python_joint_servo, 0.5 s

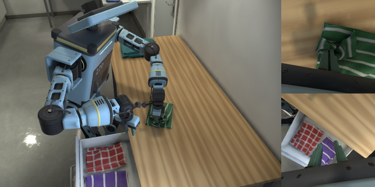R joints 96 74 -88 121 87 -78 -34, 393 -337 981, 7 12 -99, 98 -17 5, 31. L joints 93 -5 -111 63 -92 67 79, 468 -61 818, 0 0 -100, -13 99 0, 2. Torso joints 487. Base. Camera 689 -1074 1893, -24 73 -64, 95 31 0
right.servo_j([1.676, 1.297, -1.530, 2.111, 1.511, -1.366, -0.586])
right.gripper.move(0.031)
left.servo_j([1.620, -0.088, -1.946, 1.108, -1.607, 1.166, 1.374])
left.gripper.move(0.002)
torso.move(0.487)
base.move(0.000, 0.000, 0.000)

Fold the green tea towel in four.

left.servo_j([1.590, -0.113, -1.943, 1.007, -1.599, 1.159, 1.302])
left.gripper.move(0.003)
